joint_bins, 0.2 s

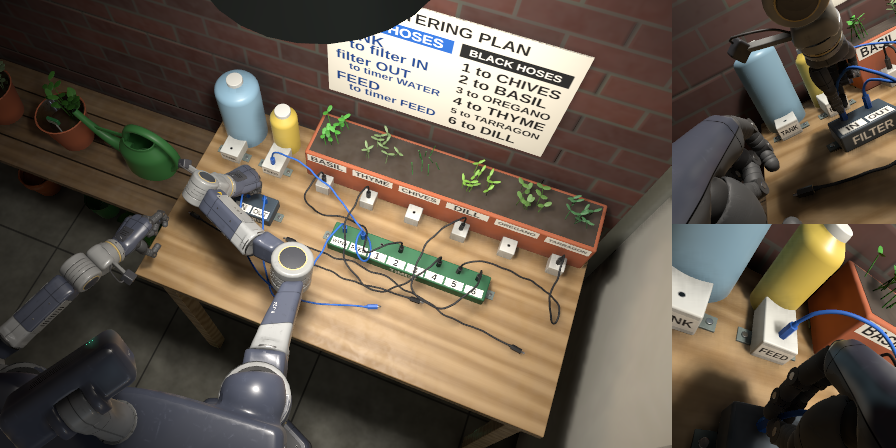R joints 5 77 -84 48 37 -83 89, 676 -104 920, 4 -2 -100, 74 -67 4, 0, tips 15 41 123, 24 51 125, 6 56 125, -10 42 58, -22 41 53. L joints 61 56 -92 108 43 -35 31, 527 87 964, 28 -40 -87, -84 35 -43, 26, tips 17 -18 107, 16 -75 108, 7 -44 74, -10 -40 66, -22 -39 59. Torso joints 587. Base. Camera -101 -368 2372, 42 1 -91, 0 -100 -2

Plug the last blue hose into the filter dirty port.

128 128 128 128 128 128 128 0 128 128 128 128 128 128 128 128 128 128 128 128 128 128 128 128 128 128 128 128 128 128 70 128 128 128 128 128 128 128 128 128 128 128 128 128 128 128 128 128 128 128
